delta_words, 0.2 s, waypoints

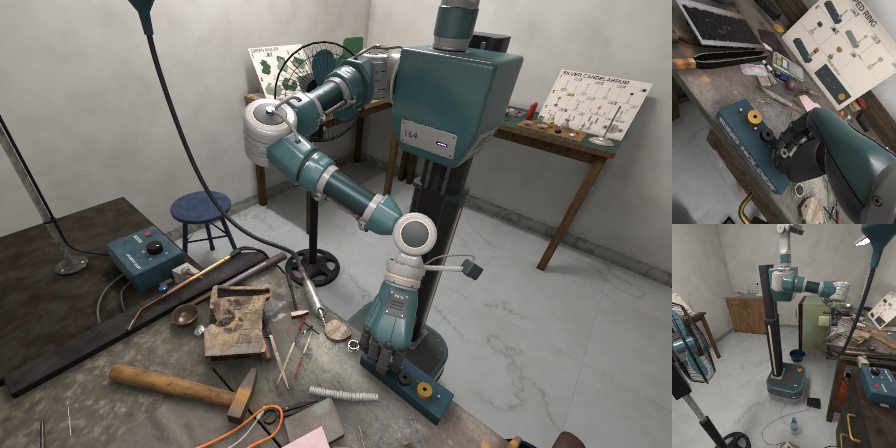R 126 522 339, 0 100 1, -34 1 -94, 8, tips 15 36 123, 21 57 125, 4 60 126, -12 53 122, -28 55 109. Base. Camera 1371, 3 58 82, 100 -5 0

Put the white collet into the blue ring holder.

R up 2 close 8t500507498i500496499m500497499r500500500l500501500 B500500500
